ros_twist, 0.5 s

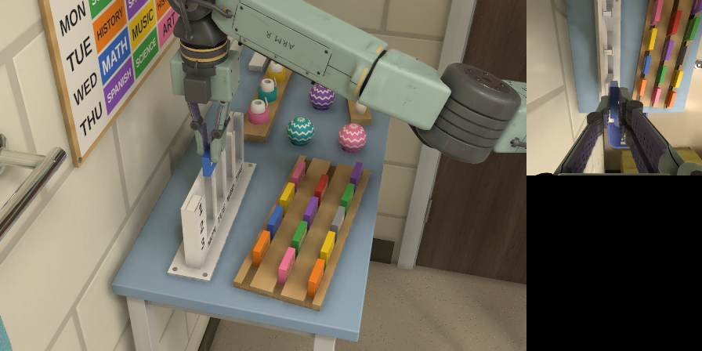R 759 282 200, -1 -1 -100, -99 -16 1, 11. Base. Camera 393 966 757, 30 -72 -62, -92 -39 1

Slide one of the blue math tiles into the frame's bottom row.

twist: {linear: {x: 0.012, y: 0.019, z: -0.026}, angular: {x: 0.01, y: 0.01, z: 0.02}}
gripper: {position: 0.000}
cmd_vel: {linear: {x: 0.000, y: 0.000}, angular: {z: 0.000}}
